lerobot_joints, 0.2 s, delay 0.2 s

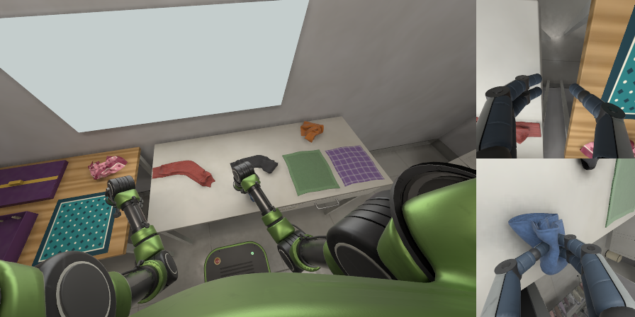R joints -20 -3 100 6 -95 115, 419 -161 853, -5 -55 -83, -6 -83 55, 6, tips 0 -17 144, 12 4 148, -12 6 148. L joints 25 1 100 -36 -82 -118, 440 455 882, 0 0 -100, 3 100 0, 42, tips 0 30 145, 12 -29 147, -12 -29 147. Torso joints 708. Base. Head -11 57. Camera 102 -12 1701, 53 -10 -84, -19 -98 0
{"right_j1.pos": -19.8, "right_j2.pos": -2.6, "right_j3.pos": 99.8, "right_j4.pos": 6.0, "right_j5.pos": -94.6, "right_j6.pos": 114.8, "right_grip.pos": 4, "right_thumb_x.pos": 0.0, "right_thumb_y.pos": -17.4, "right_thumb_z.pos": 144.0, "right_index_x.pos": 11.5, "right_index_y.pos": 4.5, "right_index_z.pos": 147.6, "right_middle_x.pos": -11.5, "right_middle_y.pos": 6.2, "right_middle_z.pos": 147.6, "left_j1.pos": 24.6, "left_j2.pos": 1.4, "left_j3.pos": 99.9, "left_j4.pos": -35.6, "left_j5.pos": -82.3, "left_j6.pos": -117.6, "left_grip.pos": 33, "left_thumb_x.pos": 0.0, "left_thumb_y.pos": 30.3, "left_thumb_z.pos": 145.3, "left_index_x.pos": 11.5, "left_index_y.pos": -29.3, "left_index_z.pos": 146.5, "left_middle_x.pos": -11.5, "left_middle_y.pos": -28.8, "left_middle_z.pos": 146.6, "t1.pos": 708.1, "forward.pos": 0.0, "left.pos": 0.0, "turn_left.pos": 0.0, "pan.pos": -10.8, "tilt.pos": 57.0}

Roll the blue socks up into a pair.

{"right_j1.pos": -21.6, "right_j2.pos": -2.0, "right_j3.pos": 98.1, "right_j4.pos": 4.0, "right_j5.pos": -94.2, "right_j6.pos": 115.9, "right_grip.pos": 0, "right_thumb_x.pos": 0.0, "right_thumb_y.pos": 6.2, "right_thumb_z.pos": 133.3, "right_index_x.pos": 11.5, "right_index_y.pos": -17.4, "right_index_z.pos": 135.6, "right_middle_x.pos": -11.5, "right_middle_y.pos": -15.5, "right_middle_z.pos": 135.4, "left_j1.pos": 24.6, "left_j2.pos": 1.4, "left_j3.pos": 99.9, "left_j4.pos": -35.6, "left_j5.pos": -82.3, "left_j6.pos": -117.6, "left_grip.pos": 34, "left_thumb_x.pos": 0.0, "left_thumb_y.pos": 30.3, "left_thumb_z.pos": 145.2, "left_index_x.pos": 11.5, "left_index_y.pos": -29.5, "left_index_z.pos": 146.6, "left_middle_x.pos": -11.5, "left_middle_y.pos": -28.6, "left_middle_z.pos": 146.6, "t1.pos": 708.1, "forward.pos": 0.1, "left.pos": 0.0, "turn_left.pos": 0.0, "pan.pos": -10.8, "tilt.pos": 57.0}
